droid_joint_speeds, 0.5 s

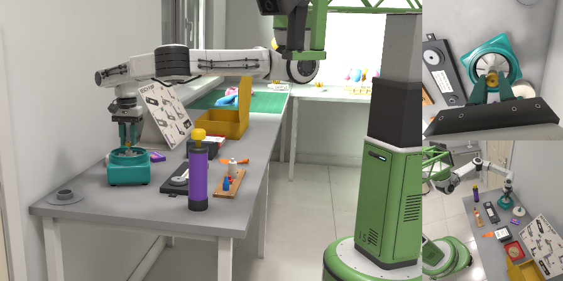R joints -6 92 104 77 -96 -77 48, 787 -306 140, 0 0 -100, 89 -46 0, 26. Torso joints 406. Base. Camera 989 1174 537, -31 -92 -26, -95 32 1

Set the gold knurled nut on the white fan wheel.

[0.01, -0.03, 0.01, -0.01, 0.03, 0.02, 0.00, 1.00, 0.000, 0.000, 0.000, 0.000]
